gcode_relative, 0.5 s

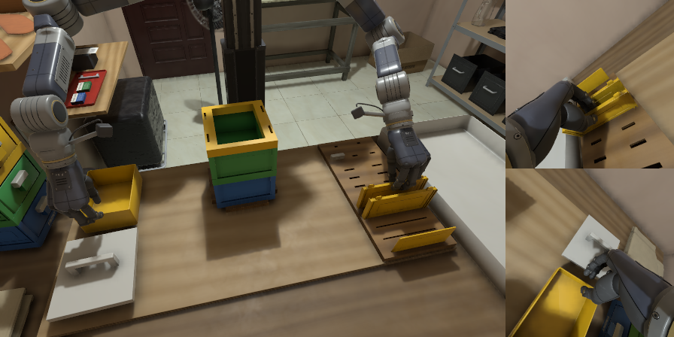R 513 -464 110, -29 0 -96, 96 1 -29, 21, tips 15 29 125, 24 65 125, 6 66 126, -10 41 66, -22 39 60. L 583 270 97, 18 0 -98, -98 -1 -18, 4, tips 15 -36 125, 24 -55 126, 6 -55 126, -10 -40 66, -21 -39 59. Base. Camera 980 -164 627, -70 12 -70, 19 98 -2

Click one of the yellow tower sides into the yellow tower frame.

T1 G91 G1 X0.0 Y0.0 Z0.0 A0.0 B0.0 C0.0 S22.2
T2 G91 G1 X-0.6 Y-1.3 Z34.9 A0.1 B0.1 C-0.5 S0.0
T2 M100 (thumb) 0.9 -10.6 -5.4
T2 M100 (index) -0.8 5.2 -2.7
T2 M100 (middle) 0.5 5.3 -2.9
T2 M100 (ring) 0.0 0.0 -3.7
T2 M100 (little) 0.6 0.2 -3.3
